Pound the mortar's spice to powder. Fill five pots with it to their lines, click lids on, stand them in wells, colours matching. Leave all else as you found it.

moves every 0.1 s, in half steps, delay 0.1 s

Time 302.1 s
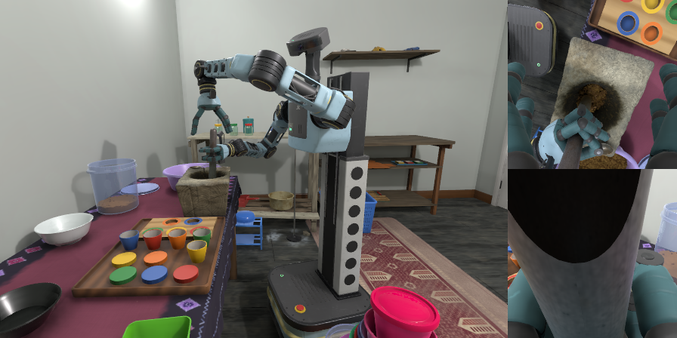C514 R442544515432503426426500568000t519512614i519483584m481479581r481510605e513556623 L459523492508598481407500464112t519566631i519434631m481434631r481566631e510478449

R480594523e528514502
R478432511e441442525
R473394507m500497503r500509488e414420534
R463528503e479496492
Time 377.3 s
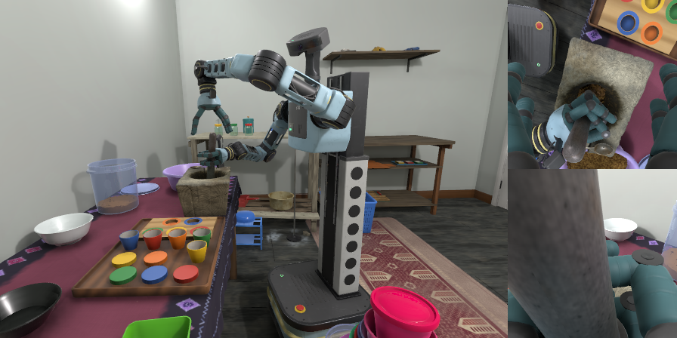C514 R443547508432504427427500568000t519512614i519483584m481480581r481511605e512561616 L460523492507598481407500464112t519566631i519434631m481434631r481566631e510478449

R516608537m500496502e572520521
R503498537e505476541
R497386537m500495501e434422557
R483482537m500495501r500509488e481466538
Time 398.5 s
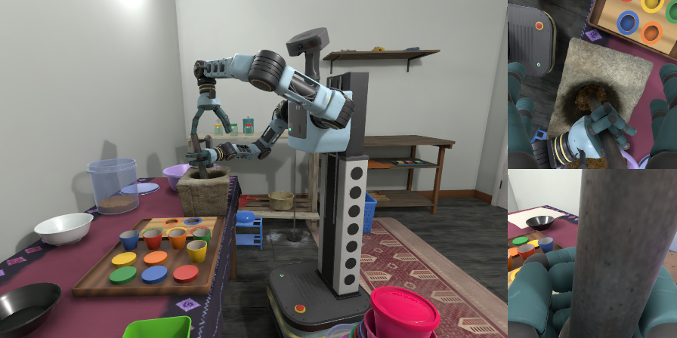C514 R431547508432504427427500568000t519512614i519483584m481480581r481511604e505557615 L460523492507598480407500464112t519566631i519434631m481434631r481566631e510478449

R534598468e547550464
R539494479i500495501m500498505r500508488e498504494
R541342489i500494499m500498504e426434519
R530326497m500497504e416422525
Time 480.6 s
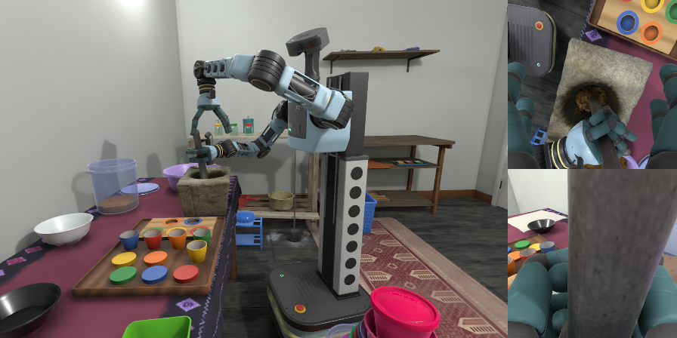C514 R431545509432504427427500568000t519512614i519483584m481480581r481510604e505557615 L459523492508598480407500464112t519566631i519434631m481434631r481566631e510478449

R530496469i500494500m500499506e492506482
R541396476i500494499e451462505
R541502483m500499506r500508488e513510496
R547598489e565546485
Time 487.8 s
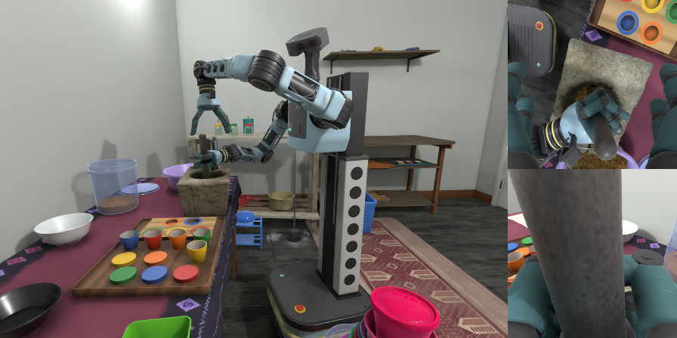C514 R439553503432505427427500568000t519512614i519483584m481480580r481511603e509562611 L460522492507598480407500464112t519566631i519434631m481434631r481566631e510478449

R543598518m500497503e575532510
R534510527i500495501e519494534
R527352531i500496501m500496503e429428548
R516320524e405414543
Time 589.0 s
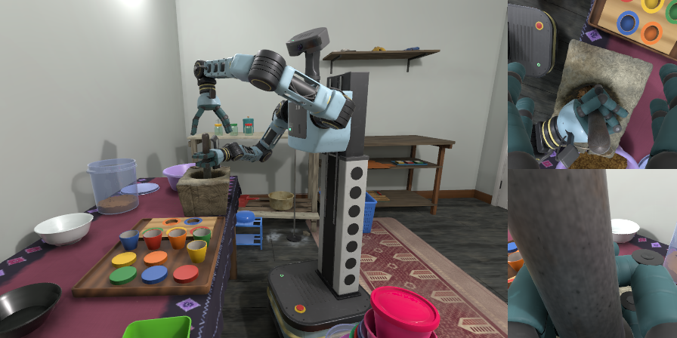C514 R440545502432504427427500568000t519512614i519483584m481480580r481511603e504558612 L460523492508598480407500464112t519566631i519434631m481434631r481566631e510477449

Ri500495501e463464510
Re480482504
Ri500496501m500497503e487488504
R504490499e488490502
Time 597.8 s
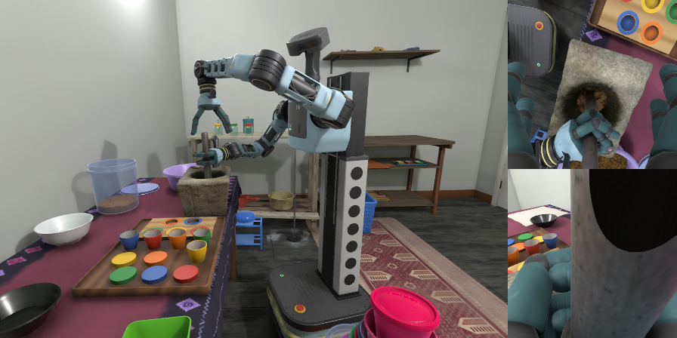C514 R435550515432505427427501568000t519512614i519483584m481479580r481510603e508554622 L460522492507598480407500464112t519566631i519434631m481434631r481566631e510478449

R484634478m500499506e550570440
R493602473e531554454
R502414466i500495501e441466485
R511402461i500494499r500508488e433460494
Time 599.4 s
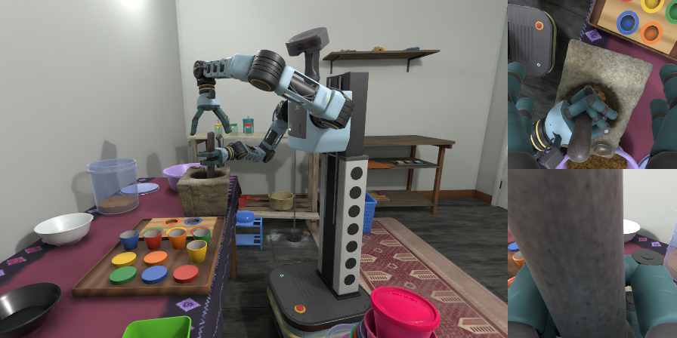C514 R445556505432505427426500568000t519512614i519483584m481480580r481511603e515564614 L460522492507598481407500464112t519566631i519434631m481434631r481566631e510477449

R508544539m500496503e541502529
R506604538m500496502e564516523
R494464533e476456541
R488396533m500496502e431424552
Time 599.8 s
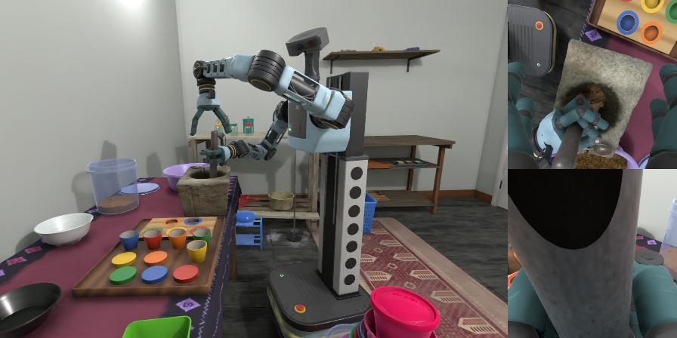C514 R446555511433504426426500567000t519512614i519483584m481479581r481510604e518562619 L460522492507598481407500464112t519566631i519434631m481434631r481566631e510477449

R472522532m500496503r500508488e498486520
R474604525m500497503e537522497
R472498511e475476512
R474380504m500497504e408418528
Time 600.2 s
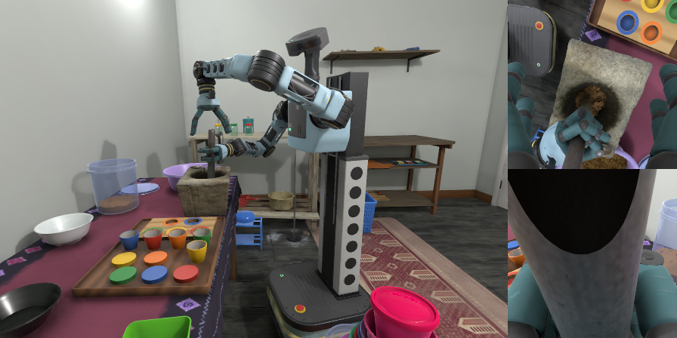C514 R441555515432504426426500568000t519512614i519483584m481479581r481510604e516559622 L460522492507598480407500464112t519566631i519434631m481434631r481566631e510477449

R461476498i500494500m500498505e456476500
R466606492e519540462
R477546480i500494499e488512476
R488374475i500495501m500499506e414434500
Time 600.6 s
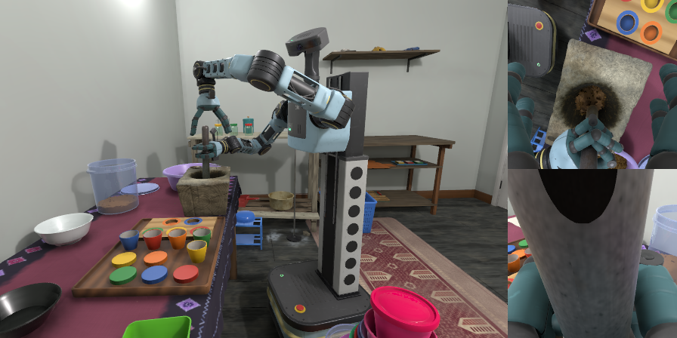C514 R435555515432505426426500568000t519512614i519483584m481479580r481510603e512559619 L459523492508598480407500464112t519566631i519434631m481434631r481566631e510478449

R497318478i500494499e394404515
R504360486e422422512
Rm500499506r500508488e463458510
Ri500495501e485482505
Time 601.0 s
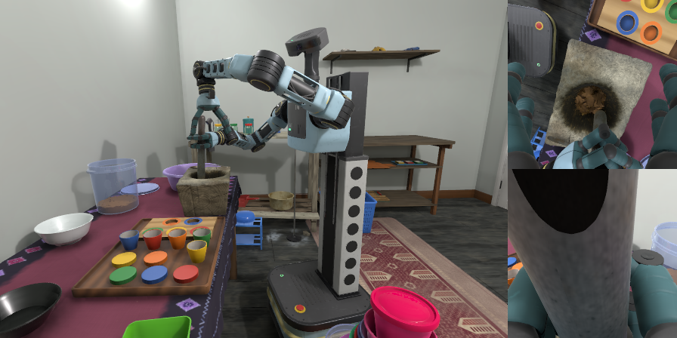C514 R433534512432505427427500568000t519512614i519483584m481480580r481510603e500548621 L459523492508598480407500464112t519566631i519434631m481434631r481566631e510477449

Ri500496501e490488503
Re490488503
Rr500508488e493488504
Re491488505
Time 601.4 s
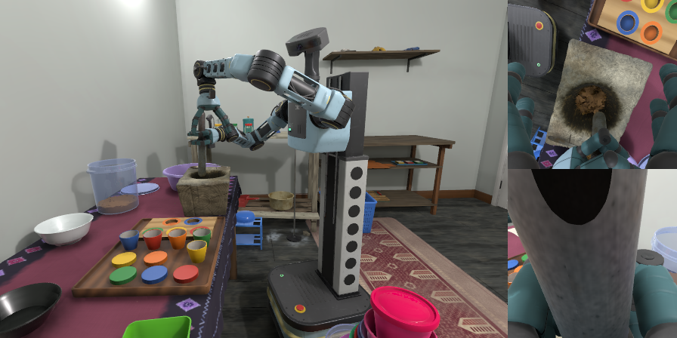C514 R433533512432504426426500568000t519512614i519483584m481480580r481510603e500548621 L459523492508598480407500464112t519566631i519434631m481434631r481566631e510477449

R506498498m500498505e493490504
R497592490e530544482
R488720476e587612438
R498654467e551578450
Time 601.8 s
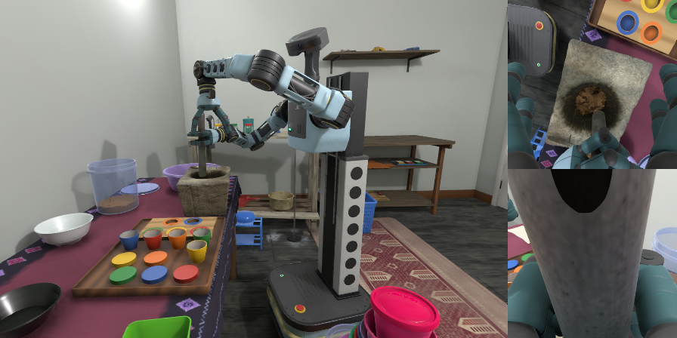C514 R433540511432504426426500568000t519512614i519483584m481480580r481510603e505555617 L460522492507598480407500464112t519566631i519434631m481434631r481566631e510477449

R513454462m500498504e458478482
R526430462i500494499e450468495
R528572462m500497504e529540461
R537586471e538542473
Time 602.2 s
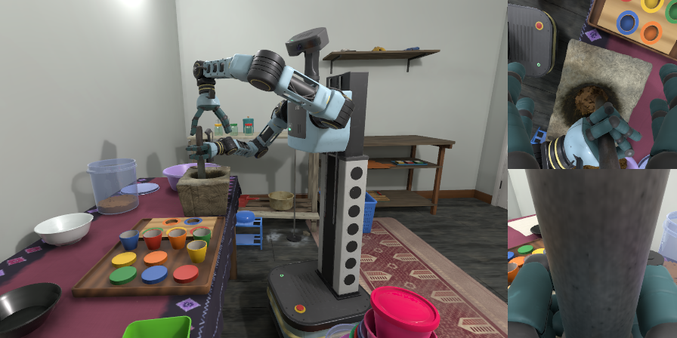C514 R433546505432504426426500568000t519512614i519483584m481480580r481511603e505559612 L459523492508598480407500464112t519566631i519434631m481434631r481566631e510477449

R541426483i500495501r500508488e465472501
R544422492i500494499m500497503e466468519
R544568494e554534493
R548582506i500494500m500497503e557534507
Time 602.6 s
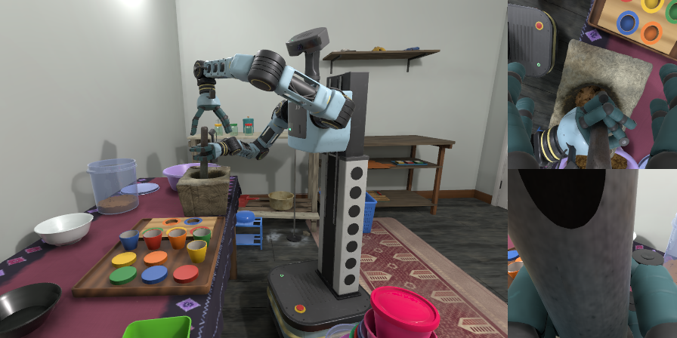C514 R439546502432505427427500568000t519512614i519483584m481480580r481510603e507561611 L459523492508598480407500464112t519566631i519434631m481434631r481566631e510477449

R543420518i500495501e472464532
R536418528i500494500e471456547
R531566530i500495501e560516523
R526582534i500496501m500496503e557514532
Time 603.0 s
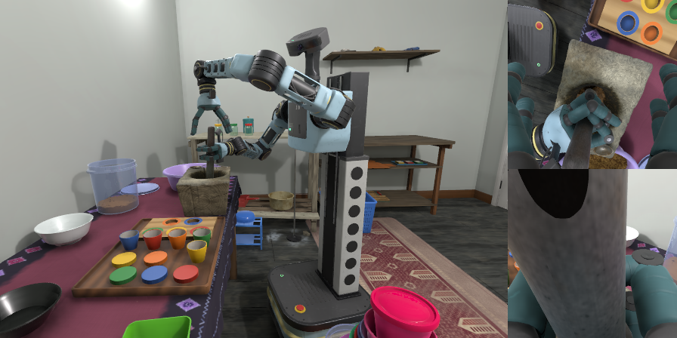C514 R444546505432505427427500568000t519512614i519483584m481480580r481510603e511561615 L459523492508598481407500464112t519566631i519434631m481434631r481566631e510477449

R514424537i500495501e465444549
R503416541i500496501e455438556
R494560540e542506520
R492606534e553520514
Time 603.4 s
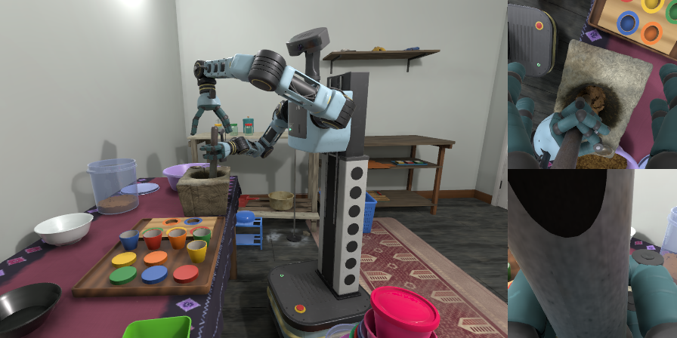C514 R446546511432505427426500568000t519512614i519483584m481480580r481510603e513558621 L459523492508598481407500464112t519566631i519434631m481434631r481566631e510478449

R486462528e469452533
R480384523m500497503r500508488e418412545
R466502519m500497504e479480513
R468616512m500498504e542544474
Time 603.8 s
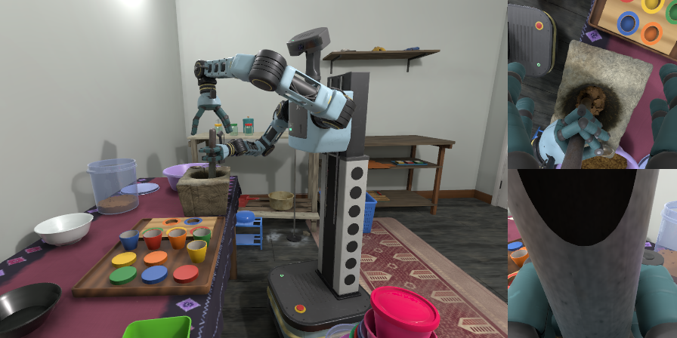C514 R442545515432504426426500568000t519512614i519483584m481479580r481510603e510553625 L459523492508598481407500464112t519566631i519434631m481434631r481566631e510478449

R473534500m500498505e496508489
R477382493e423438508
R470446485i500494499m500499505e449476493
R470596478e519548450
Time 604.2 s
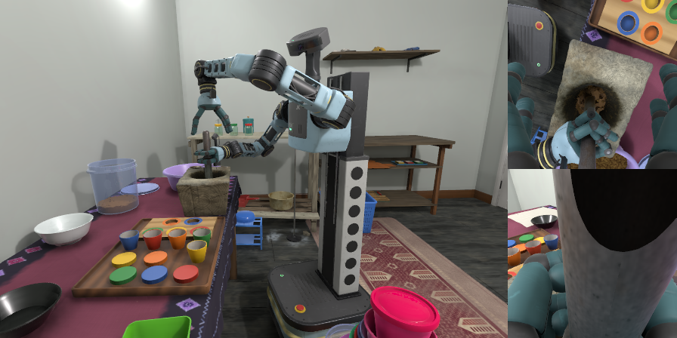C514 R436546515432504427427501568000t519512614i519483584m481479580r481510603e508554622 L460523492507598480407500464112t519566631i519434631m481434631r481566631e510477449

R482564470r500508488e500530462
R495408464i500494500m500499506e431456487
R502444461i500494499e449474485
R505586458e525544448
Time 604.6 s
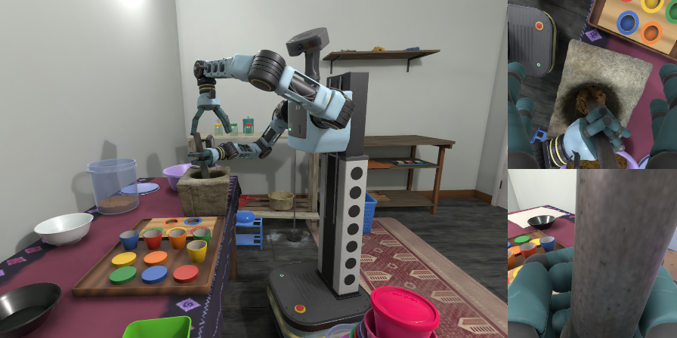C514 R432546510432504427427500568000t519512614i519483584m481480580r481510603e505556616 L459523492508598480407500464112t519566631i519434631m481434631r481566631e510477449

R517562461r500508488e512532465
R529408467m500498505e447464492
R535446472e470482499
R538588473r500508488e555548470
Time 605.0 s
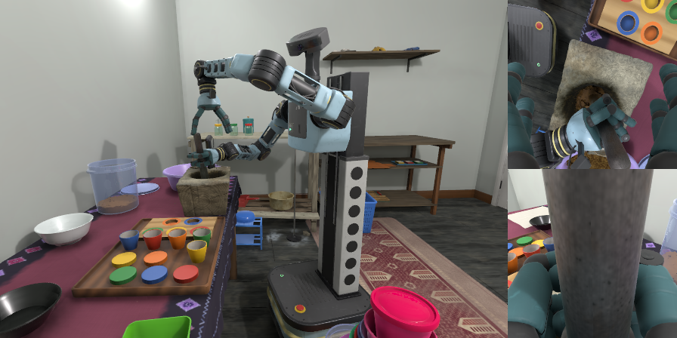C514 R434546504432505427427500568000t519512614i519483584m481480580r481511603e504558612 L460523492508598480407500464112t519566631i519434631m481434631r481566631e510477449

R543560484e537534490
R547402497i500495501e461464517
R547442508i500494499m500498504e486478528
R544588511e571534505
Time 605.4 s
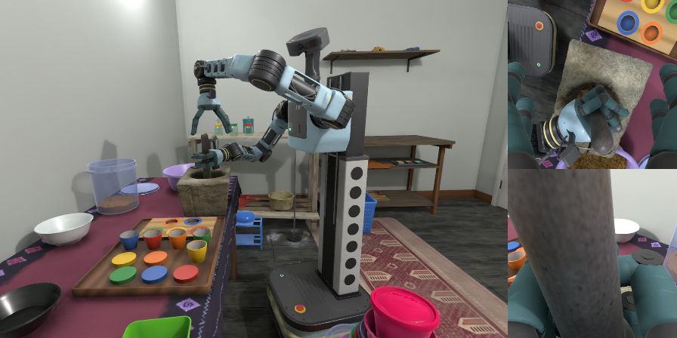C514 R440546502432505427427500568000t519512614i519483584m481480580r481511603e506560612 L460523492507598480407500464112t519566631i519434631m481434631r481566631e510477449

R540560521i500495501m500497504e548516525
R533400529e460448544
R522436537t500513489m500497503e479460551
R519586538i500496501e566518521
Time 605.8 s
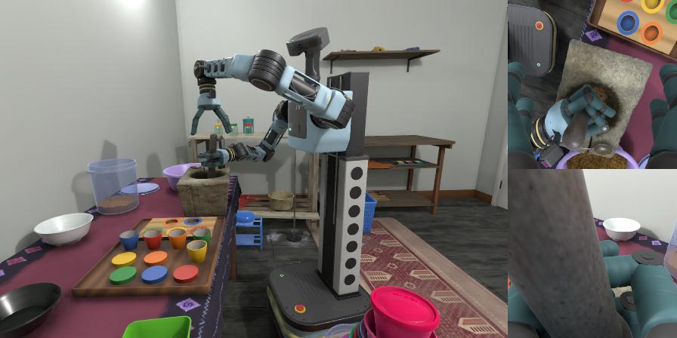C514 R445546506432504427427500568000t519512614i519483584m481480580r481511603e510559616 L460523492507598481407500464112t519566631i519434631m481434631r481566631e510477449

R510578539t500512490e548508531
R501410535m500496503e451432549
R487416538e445432551
R477564533e530506509
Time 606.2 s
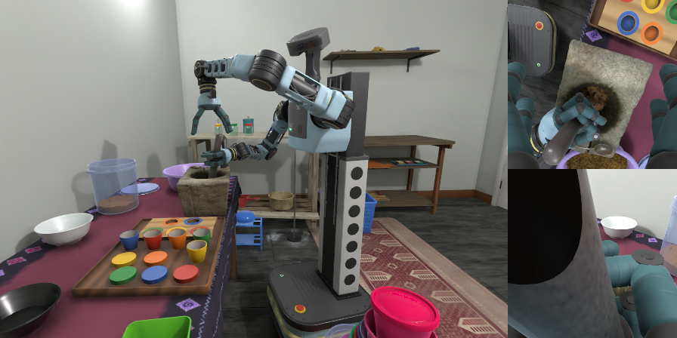C514 R445548512432504427427500568000t519512614i519483584m481480580r481510603e511556622 L460522492507598481407500464112t519566631i519434631m481434631r481566631e510477449

R481606527e543522503
R478460516e459456524
R480334511m500497503r500508488e390388542
R485330507e396392536
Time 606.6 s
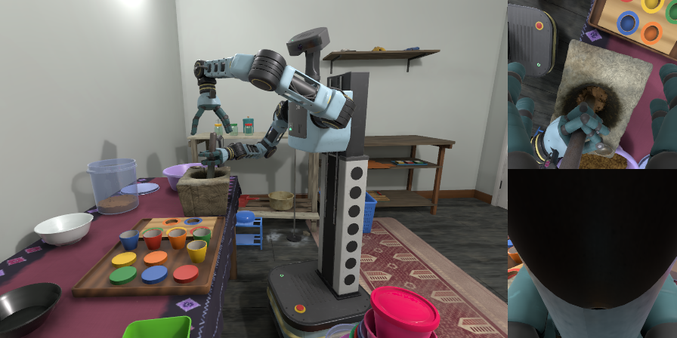C514 R441551515432504426426501568000t519512614i519483584m481479580r481510604e510554624 L460522491507598481407500464112t519566631i519434631m481434631r481566631e510478449

R501394504i500495500r500508488e436424523
R509454501i500495501e474466510
R508478499m500498505e487482506
Ri500496501e490488503
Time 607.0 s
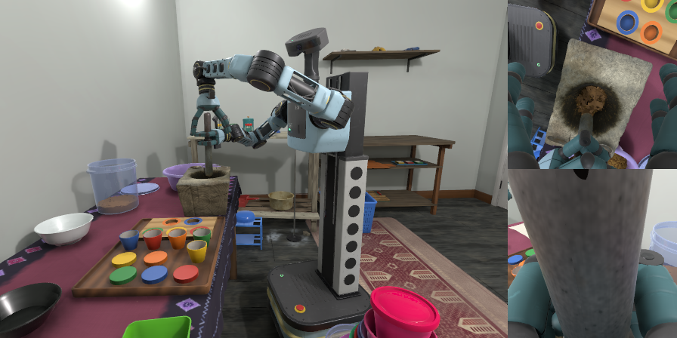C514 R440533516432505427426500568000t519512614i519483584m481479580r481510603e504546626 L460523492507598480407500464112t519566631i519434631m481434631r481566631e510477449

Re490488503
Re490490503
Rm500499506e490490503
R502526499e504506499
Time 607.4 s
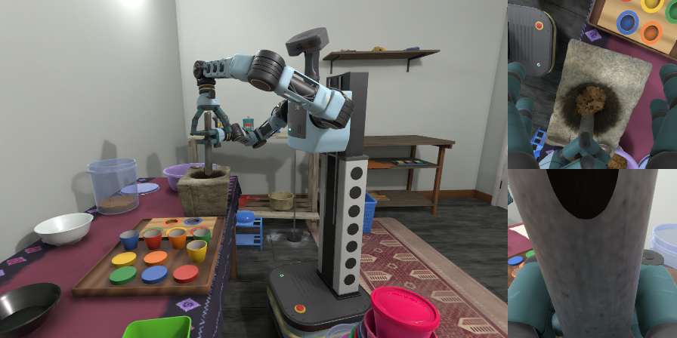C514 R439533516432504426426500568000t519512614i519483584m481479580r481510603e504546626 L459523492508598480407500464112t519566631i519434631m481434631r481566631e510477449

R484644497e555570474
R473724496e593612443
R473594488e521544468
R483406480e432450497
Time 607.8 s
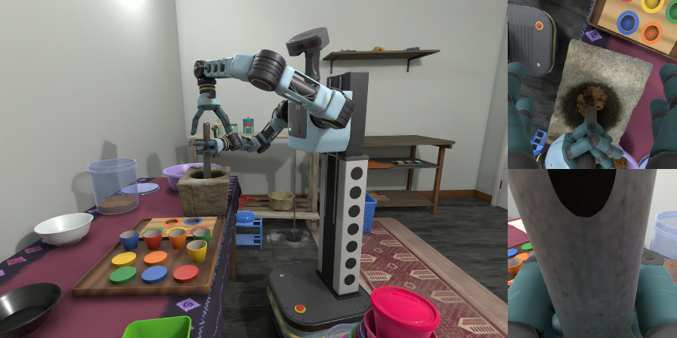C514 R436554515433504426426500568000t519512614i519483584m481480580r481510603e513559620 L460523492507598480407500464112t519566631i519434631m481434631r481566631e510477449

R488412476i500494499e432456499
R488546475e498524467
R491664473r500508488e556578440
R498532469i500495501m500498505e496520468
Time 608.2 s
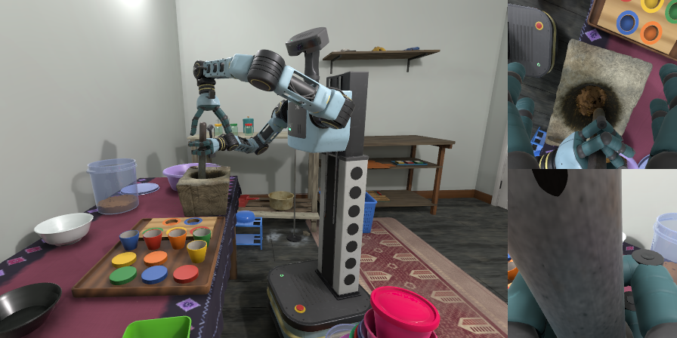C514 R433551512432505426426500568000t519512614i519483584m481480580r481510603e510560616 L460523492507598480407500464112t519566631i519434631m481434631r481566631e510478449

R510376465i500494500e421444496
R515444462i500494499r500508488e458480488
R521588462e536546455
R532544469e517528476
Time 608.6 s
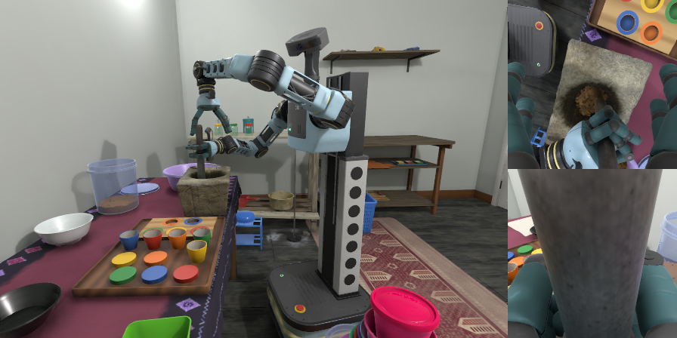C514 R433547506432505427427500568000t519512614i519483584m481480580r481511603e507560612 L459523492508598480407500464112t519566631i519434631m481434631r481566631e510477449

R541400476e454466500
R541454485m500498505e487488506
R546592487e564542484
R546544500i500494500m500497504e536522507
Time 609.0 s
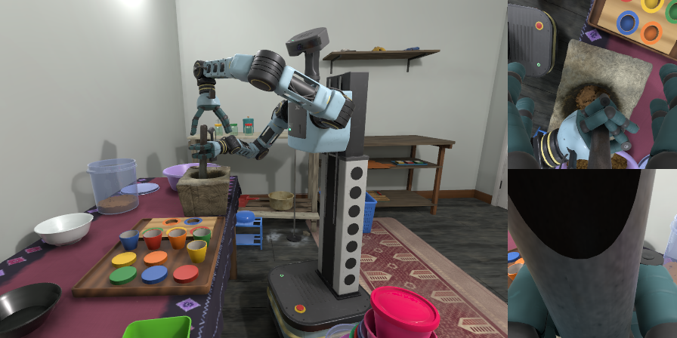C514 R438548502432505427427500568000t519512614i519483584m481480580r481511603e509562610 L459523492508598480407500464112t519566631i519434631m481434631r481566631e510477449

R546398512i500495501e460458532
R538458521i500494499m500497504e493478538
R538594526i500495501e573526517
R527544533503500497500i500496501e536502535
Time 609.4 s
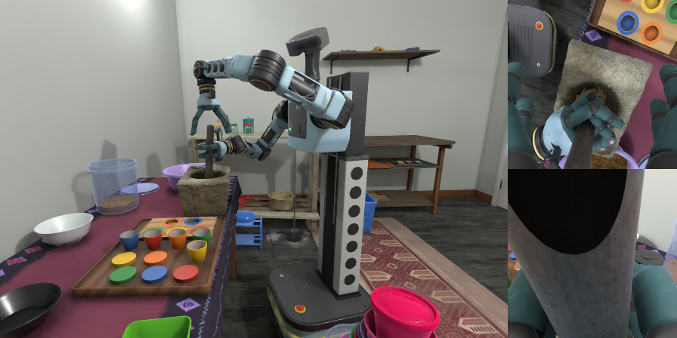C514 R444548504432505427427500568000t519512614i519483584m481480580r481511603e513563613 L459523492508598481407500464112t519566631i519434631m481434631r481566631e510477449

R520396538m500497503e454438553
R507450542t500516486e479458551
R502596539t500513489e564518515
R496570535e536502526
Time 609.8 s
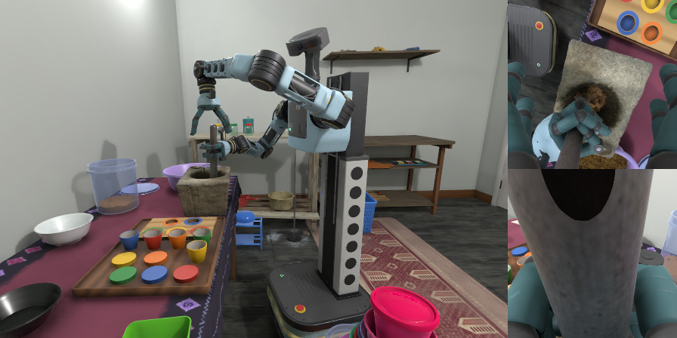C514 R446547510432505427427500568000t519513614i519483584m481480580r481511603e515560619 L459523492508598481407500464112t519566631i519434631m481434631r481566631e510478449

R488404529t500512490m500496503e437426546
R476424529r500508488e438434543
R468574525e526516496
R473596515e534530487
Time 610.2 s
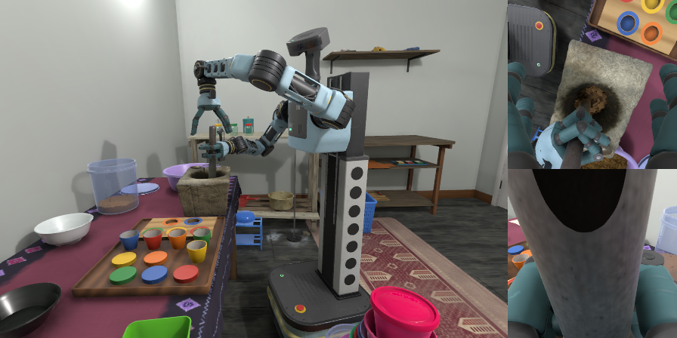C514 R442546515432504427426500568000t519513614i519483584m481479580r481510603e514557623 L459523492508598481407500464112t519566631i519434631m481434631r481566631e510478449

R476446504e452462509
R473394496i500494500m500497504e416432519
R461526489i500494499e481506479
R471604482m500498505e516540459
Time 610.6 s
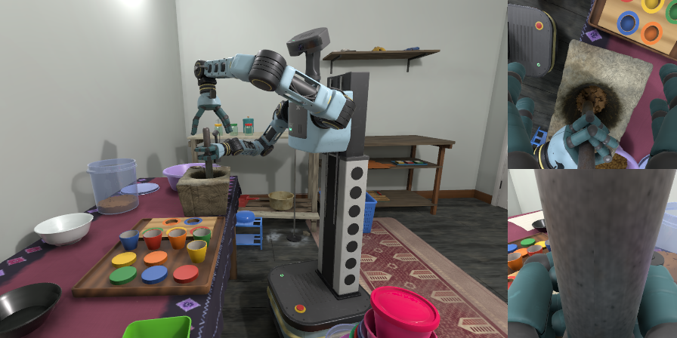C514 R437545515432504427427500568000t519513614i519483584m481479580r481510603e509555622 L459523492508598480407500464112t519566631i519434631m481434631r481566631e510478449

R483486474e462488481
R494394468e419442497
R492506463m500499506e476504470
R500598460e525548448
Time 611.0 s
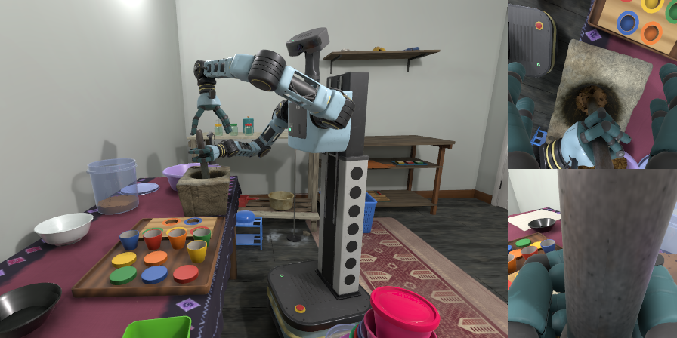C514 R433545511432504427427500568000t519513614i519483584m481479580r481510603e505555617 L459523492507598480407500464112t519566631i519434631m481434631r481566631e510477449

R511494461e479502473
R524398465r500508488e439458494
R529500466m500498505r500508488e500512479
R537598471e553552468
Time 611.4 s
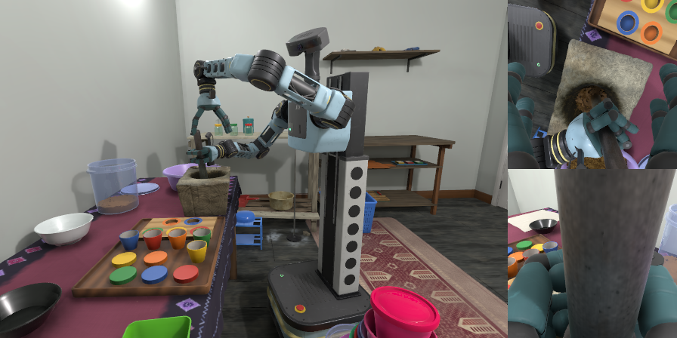C514 R433545505432504427427500568000t519513614i519483584m481480580r481511603e504557612 L459523492508598480407500464112t519566631i519434631m481434631r481566631e510477449

R541496483i500494500e501504496
R548398493i500494499e456458519
R544500499m500497504e518506511
R546598506e570540503
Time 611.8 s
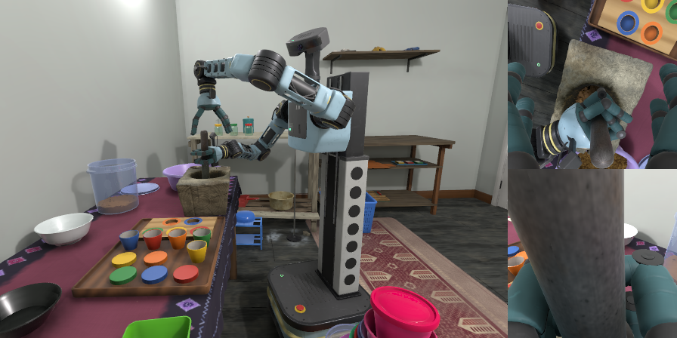C514 R439545502432504427427500568000t519513614i519483584m481480580r481511603e506559612 L459523492508598480407500464112t519566631i519434631m481434631r481566631e510477449

R539492517i500495501e509494527
R536394528m500497503e456444546
R527494531i500496501e512484538
R524608534e574524522
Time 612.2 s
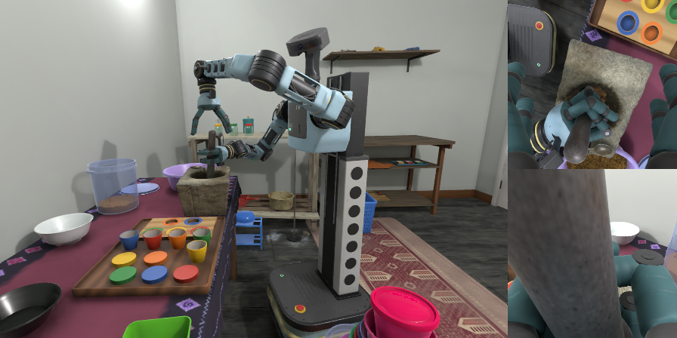C514 R445545505432504427427500568000t519513614i519483584m481480580r481511603e509559616 L460523492508598481407500464112t519566631i519434631m481434631r481566631e510477449

R512508536e511482541
R505350536m500496503e420408553
R500320527e400398549
R506378513505498496500e429426529
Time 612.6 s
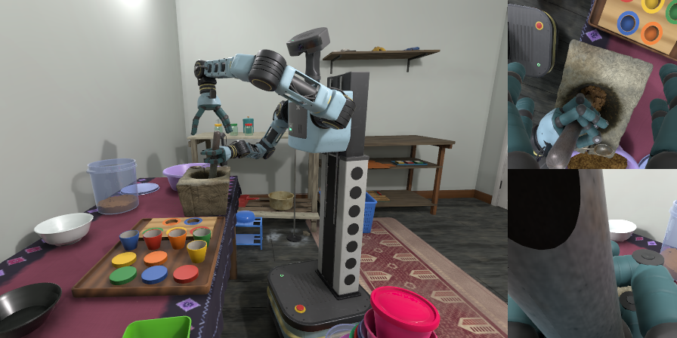C514 R445542511432504427427500568000t519513614i519483584m481480580r481510603e507553622 L460523492507598481407500464112t519566631i519434631m481434631r481566631e510478449

Re468466512
Re485486505
Re489488504
Re490490503
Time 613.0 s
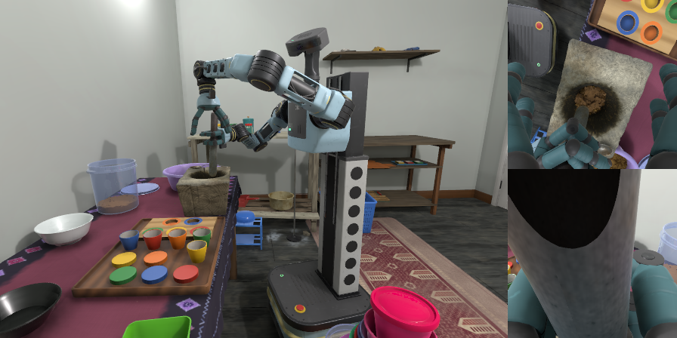C514 R446533512433505426426500567000t519513614i519483584m481480580r481510603e504550623 L460523492507598480407500464112t519566631i519434631m481434631r481566631e510477449

Re490490503
Re490492503
R504498501e493492504
R496586508e541530504
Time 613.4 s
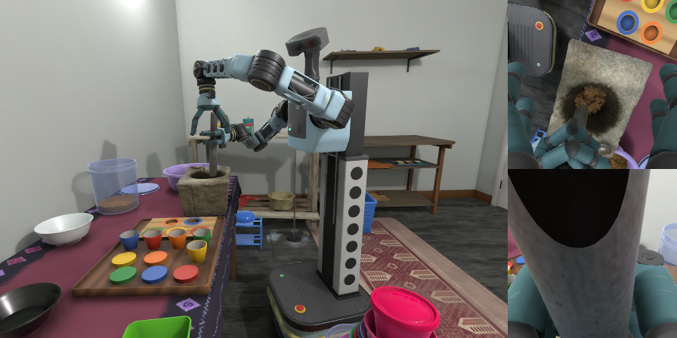C514 R446533512433504426426500567000t519513614i519483584m481480580r481510603e505550623 L459523492508598480407500464112t519566631i519434631m481434631r481566631e510477449

R489714518504502499500m500497503e616586482
R485680524505500496500e587560495
R486496521505500496500e479464526
R480394517e415410542
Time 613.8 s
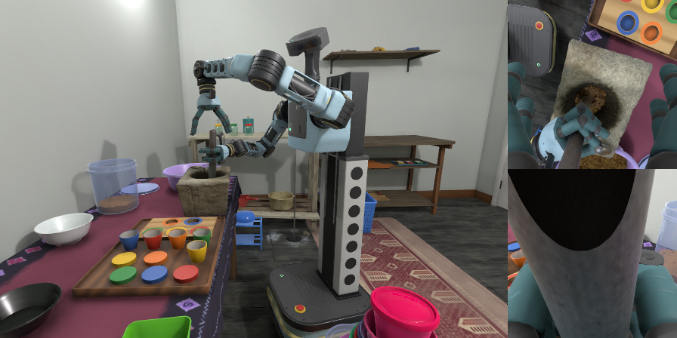C514 R443555514433503426426500567000t519513614i519483584m481480581r481510603e516559622 L460522492507598481407500464112t519566631i519434631m481434631r481566631e510477449

R466504513m500497504r500508488e471480509
R468622506m500497504r500508488e538546469
R473538494e493510483
R477384488e422438504
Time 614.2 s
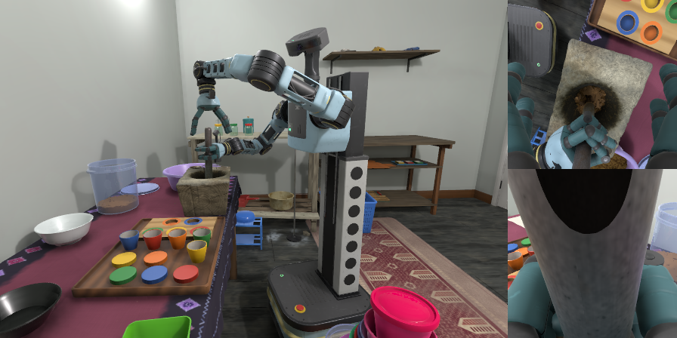C514 R438556515432504426426501568000t519513614i519483584m481479581r481510603e514558621 L460523492507598480407500464112t519566631i519434631m481434631r481566631e510477449

R475446481i500494499m500498504e448476489
R475596474m500498505e521550447
R489564466e502532460
R500408462i500494500e431456487
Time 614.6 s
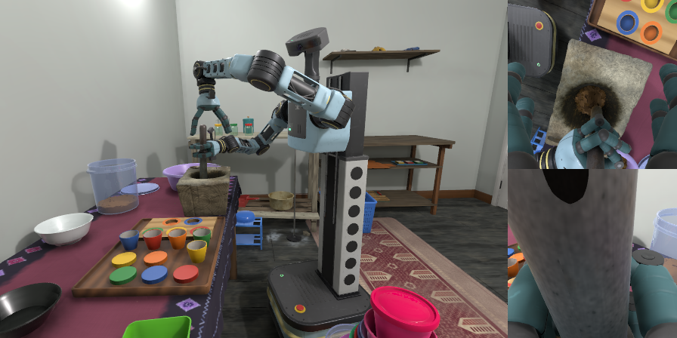C514 R432555512432505427426501568000t519513614i519483584m481479580r481510603e511560616 L460523492508598480407500464112t519566631i519434631m481434631r481566631e510478449

R508446460i500494499e451476486
R512586458m500499506e530546448
R522560464e517534467
R534406470i500494500e450466495
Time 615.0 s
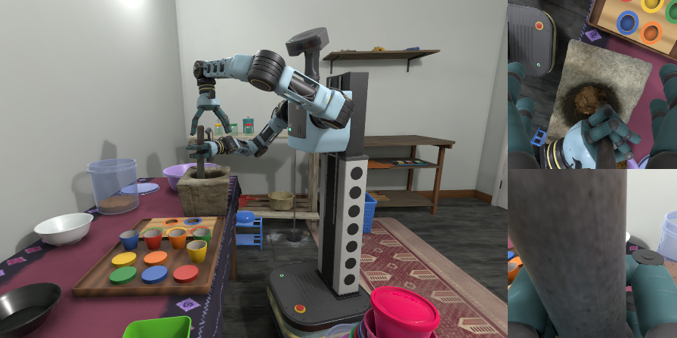C514 R433555506432505427427500568000t519513614i519483584m481480580r481510603e509562611 L460523492507598480407500464112t519566631i519434631m481434631r481566631e510477449

R539444477i500494499m500499506r500508488e475482502
R541588478m500498505e559546475
R545562490i500494500e541530495
R547406504i500495501e462462520
